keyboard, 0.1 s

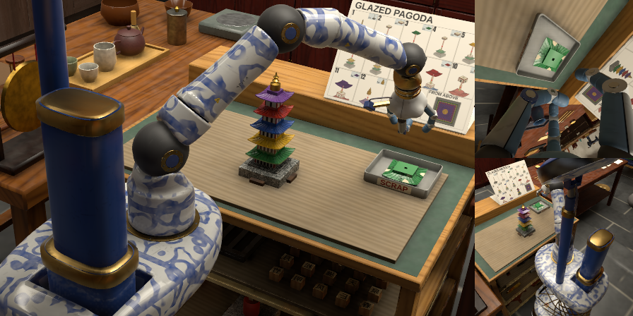R 453 801 1557, 21 90 39, 43 -44 79, 55, tips 0 16 123, 39 22 147, -39 22 147. Base. Camera 1777, 2 50 87, 100 -4 0

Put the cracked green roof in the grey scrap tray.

> a1 r5 s3
